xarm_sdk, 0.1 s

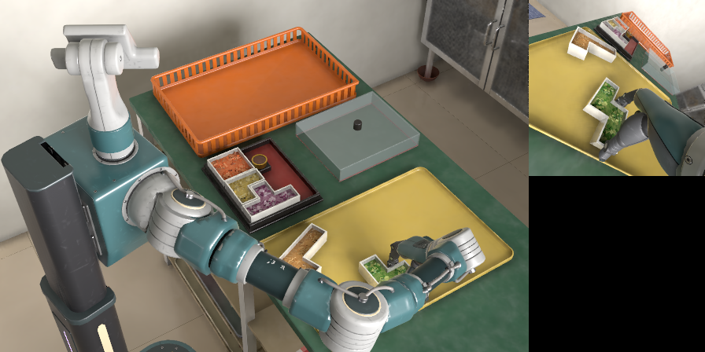R 480 -385 38, -1 0 -100, 20 98 0, 93, tips 15 -9 124, 23 97 127, 6 101 125, -10 40 66, -22 39 59. Base. Camera -368 -899 1338, 46 53 -72, 74 -67 -2
arm.set_servo_cartesian([479.8, -384.8, 38.5, -179.8, -0.3, 168.7])
arm.set_gripper_position(822)
arm.move_thumb(15.0, -8.8, 123.6)
arm.move_index(23.5, 97.3, 126.6)
arm.move_middle(6.5, 100.8, 125.1)
arm.move_ring(-9.6, 39.9, 65.8)
arm.move_little(-21.7, 39.2, 59.3)
base.move(0.0, 0.0, 0.0)

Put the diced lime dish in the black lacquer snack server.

arm.set_servo_cartesian([480.4, -384.9, 37.9, -179.8, -0.2, 168.7])
arm.set_gripper_position(654)
arm.move_thumb(15.0, 8.4, 127.4)
arm.move_index(23.0, 96.0, 127.3)
arm.move_middle(6.5, 94.6, 126.1)
arm.move_ring(-9.7, 40.4, 64.8)
arm.move_little(-21.2, 38.5, 58.6)
base.move(0.0, -0.1, 0.0)
